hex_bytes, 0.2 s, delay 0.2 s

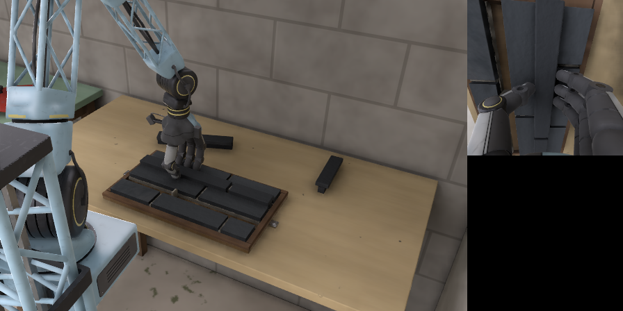R -130 779 1137, 1 100 3, 45 -3 89, 37, tips 0 -32 175, 30 29 178, 0 29 178, -30 29 178. Base. Camera 836, 1 54 84, 100 -2 0

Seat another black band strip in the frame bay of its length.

80C83773E800800800A9380079880280085C800800869800800869800800800800
